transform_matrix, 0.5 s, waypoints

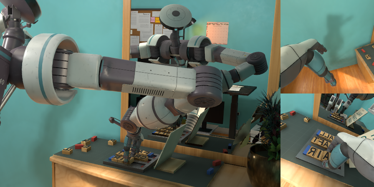R 554 -317 59, 0 21 -98, 97 -22 -4, 24, tips 22 28 153, 23 87 155, 9 56 79. L 703 304 485, 0 0 -100, -100 0 0, 119, tips 22 14 152, 30 -130 154, 6 -130 154. Camera -969 -748 649, 95 24 -17, 25 -97 3
right matrix: 0.223 0.975 0.004 0.554 0.953 -0.219 0.208 -0.317 0.204 -0.043 -0.978 0.059; gripper: 0.024; thumb: 0.022 0.028 0.153; index: 0.023 0.087 0.155; middle: 0.009 0.056 0.079
left matrix: -0.001 -1.000 -0.002 0.703 -1.000 0.001 -0.002 0.304 0.002 0.002 -1.000 0.485; gripper: 0.119; thumb: 0.022 0.014 0.152; index: 0.030 -0.130 0.154; middle: 0.006 -0.130 0.154

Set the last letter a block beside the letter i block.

right matrix: 0.223 0.975 0.004 0.555 0.953 -0.219 0.208 -0.314 0.203 -0.042 -0.978 0.053; gripper: 0.009; thumb: 0.022 0.036 0.151; index: 0.024 0.078 0.153
left matrix: -0.002 -1.000 -0.002 0.702 -1.000 0.002 -0.002 0.304 0.002 0.002 -1.000 0.485
